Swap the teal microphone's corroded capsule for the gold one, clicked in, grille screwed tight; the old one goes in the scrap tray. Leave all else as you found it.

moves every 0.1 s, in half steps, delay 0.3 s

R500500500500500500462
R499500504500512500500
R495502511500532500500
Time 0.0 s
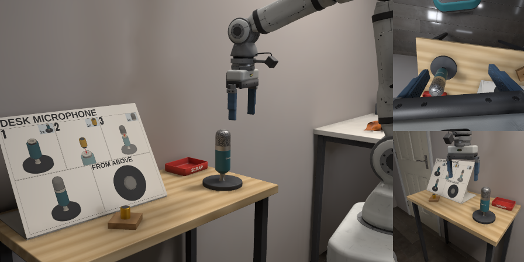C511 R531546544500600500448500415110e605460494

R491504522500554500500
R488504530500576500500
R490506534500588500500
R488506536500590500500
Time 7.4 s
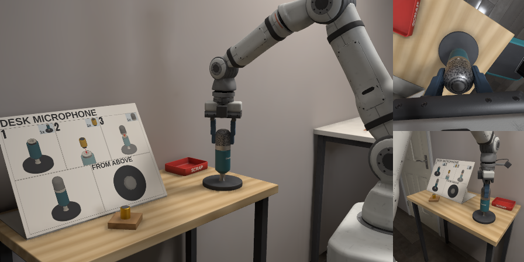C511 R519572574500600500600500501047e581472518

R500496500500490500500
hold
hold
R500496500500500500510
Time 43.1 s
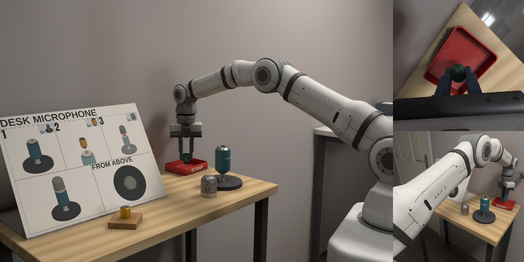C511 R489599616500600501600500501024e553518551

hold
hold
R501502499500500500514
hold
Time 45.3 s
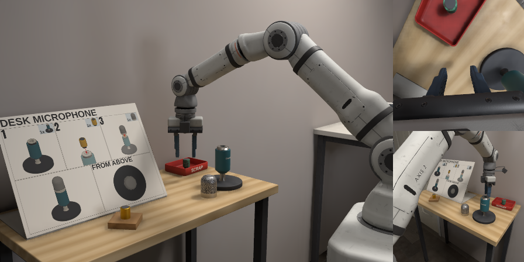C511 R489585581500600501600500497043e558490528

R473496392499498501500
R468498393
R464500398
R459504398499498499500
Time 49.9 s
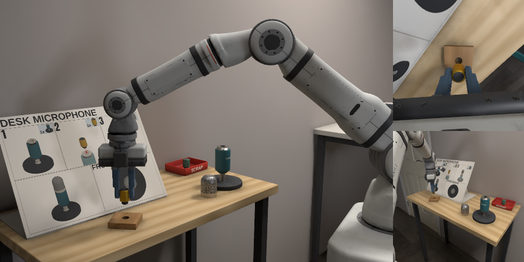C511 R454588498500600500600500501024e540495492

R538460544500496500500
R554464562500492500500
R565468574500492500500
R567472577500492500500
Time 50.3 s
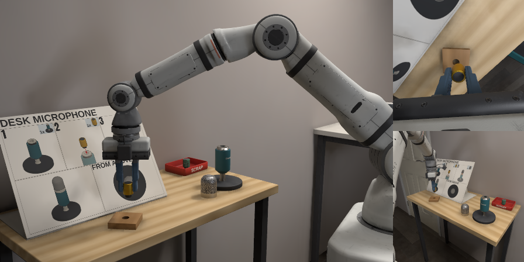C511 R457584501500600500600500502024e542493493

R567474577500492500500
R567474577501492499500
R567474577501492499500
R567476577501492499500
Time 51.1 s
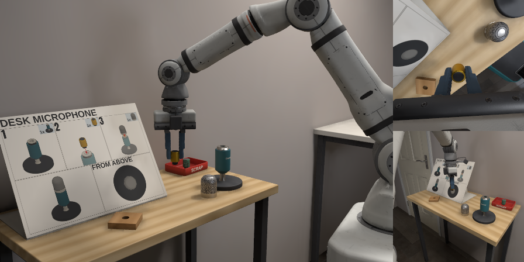C511 R485572534500600500599500515024e564476504

R567478577500492500500
R567482577500492500500
R567480577501492499500
R566480576501492499500
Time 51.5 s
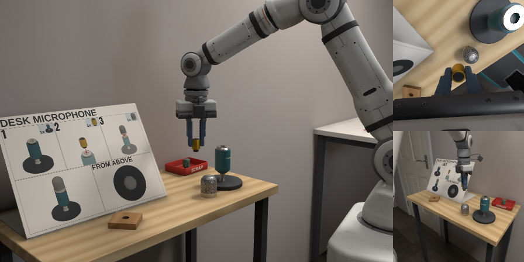C511 R500567551500600500598500522024e574472509

R557486568501492499500
R545496554500494500500
R526512533
R512522514
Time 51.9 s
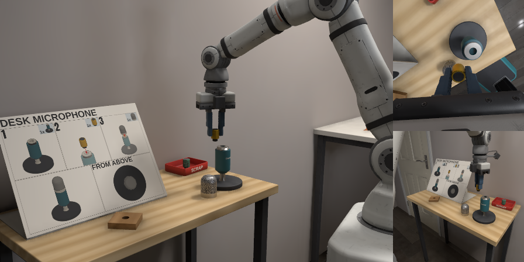C511 R516563570500600500596500528024e582470515

R503518503
hold
hold
hold
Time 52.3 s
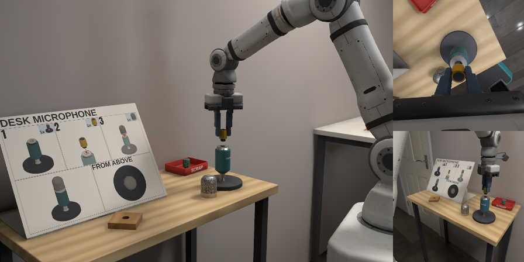C511 R519567574500600500596500529024e583471517

hold
R500508500
R500516500
R500516500
R500512500
R500508500
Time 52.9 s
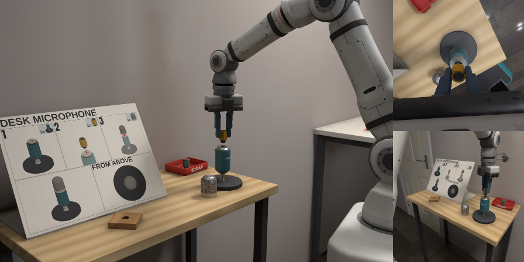C511 R519568574500600500596500529024e582471518

R500508500
hold
hold
hold
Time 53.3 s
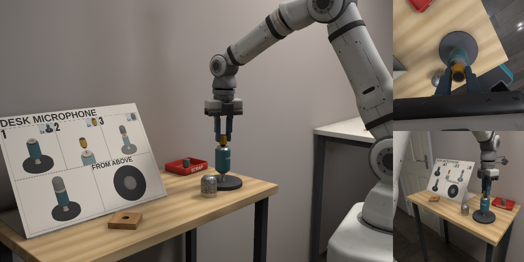C511 R519570574500600500596500529024e581472518

hold
R500504500
R500510500
R500512500
R501514499
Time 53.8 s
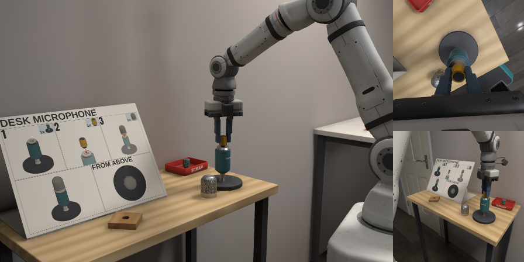C511 R519571574500600500596500529024e581472518

R501518499
R501524499
R501530499
R501532499
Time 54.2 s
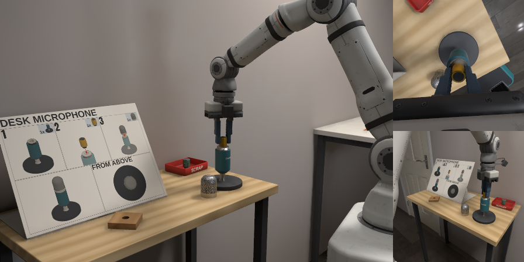C511 R519572574499600500596501529024e581472518

R501532499
hold
hold
hold
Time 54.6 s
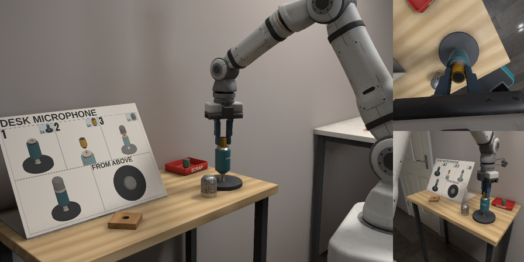C511 R519573574499600501596501529024e581472519

R501518499
R501512499
R501504499
R501496499
R501494499
R501492499
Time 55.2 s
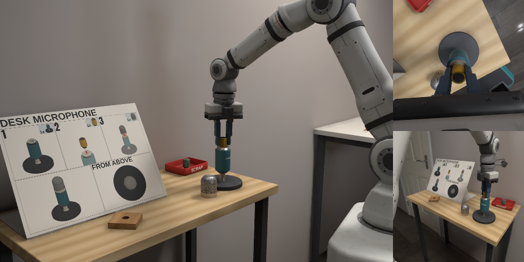C511 R519573574499600501596501529024e581472519

R500490500499500499500
hold
hold
hold
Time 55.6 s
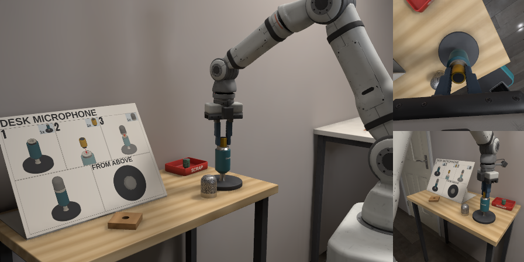C511 R519573574499600500596500530024e581472518

R501492499500500500517
hold
hold
hold
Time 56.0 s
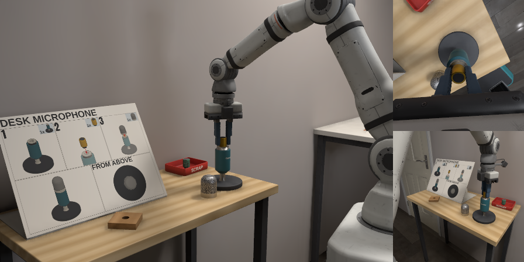C511 R519573574500600500596500530024e581472519

hold
hold
R501488499
R500466500
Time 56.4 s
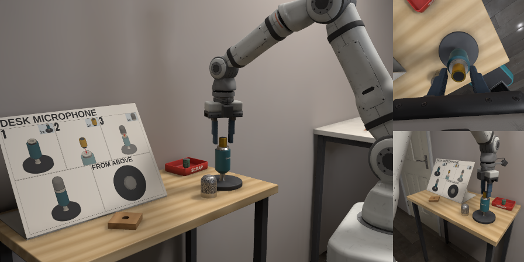C511 R519572574500600500596500530041e581472518

R500456497500500500524
R501464490
R499488475500502500500
R496518455500504500500
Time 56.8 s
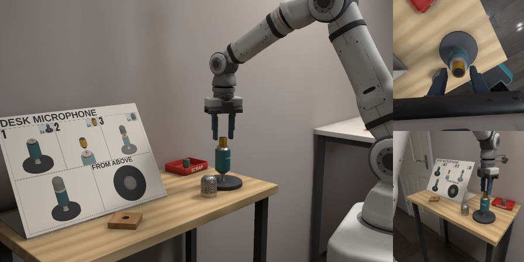C511 R519566574500600500596500530041e583471517

R485540440
R473552433
R463558432
R457564435500498500500
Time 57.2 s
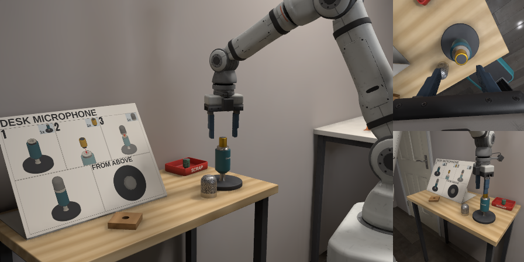C511 R518568565500600500596500528065e583469513

R462562445499496499500
R472548463
R485530481499498501500
R496512493
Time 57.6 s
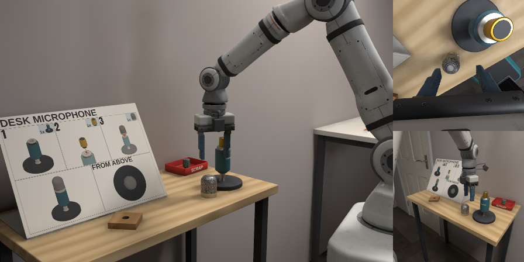C511 R509582551501600500596499529065e576472511

hold
R500500500
hold
R500510500
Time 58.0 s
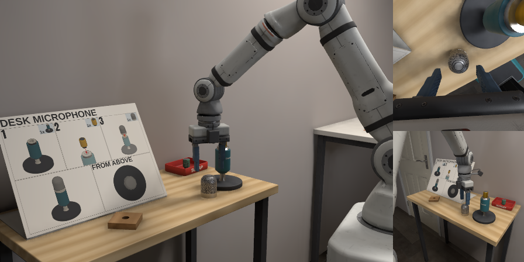C511 R507586549500600500595500530065e573473511

R501528501
R501546501
R499558501
R500556500
R501544499
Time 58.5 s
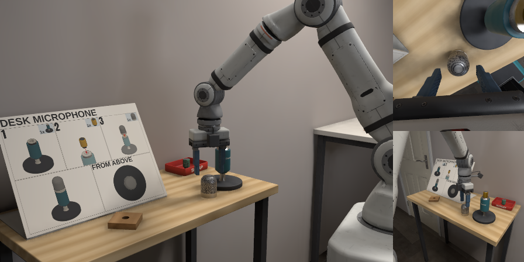C511 R508592549500600500595500530065e570475513

R501524499
R500510500
hold
hold
